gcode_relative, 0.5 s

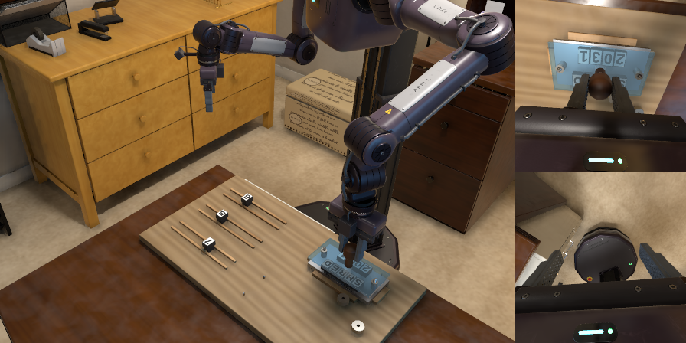R 417 -146 892, 0 0 -100, -34 -94 0, 110. L 308 561 862, 0 0 -100, -45 90 0, 31. Base. Camera 778 1218 1656, -28 -75 -60, -94 35 1

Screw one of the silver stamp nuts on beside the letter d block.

T2 G91 G1 X-0.8 Y0.4 Z3.9 A0.0 B0.0 C0.0 S42.5
